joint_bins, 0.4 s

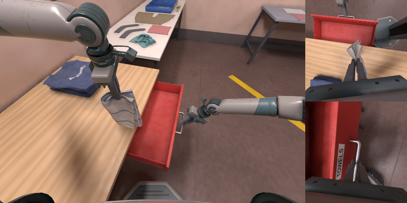R joints 71 49 -112 100 83 -30 64, 555 -204 698, 12 46 -88, -23 -85 -48, 14. L joints 111 37 -96 130 101 -85 1, 467 139 1072, 10 0 -99, -99 0 -10, 8. Torso joints 714. Base. Head 0 50. Camera 133 0 1434, 64 0 -77, 0 -100 0

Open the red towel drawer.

127 132 128 128 132 128 121 1 128 128 128 128 128 128 128 8 128 128 128 128 128 128
